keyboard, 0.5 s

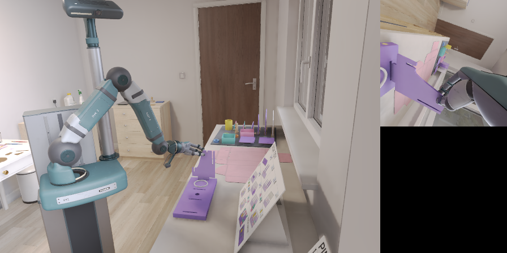R 36 501 1235, 92 38 -7, 11 -7 99, 0, tips 14 40 124, 22 53 125, 3 54 126. Base. Camera 669, -1 28 96, 100 5 0

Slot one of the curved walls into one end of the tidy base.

> f1 w2 k1 index 0 -1 0
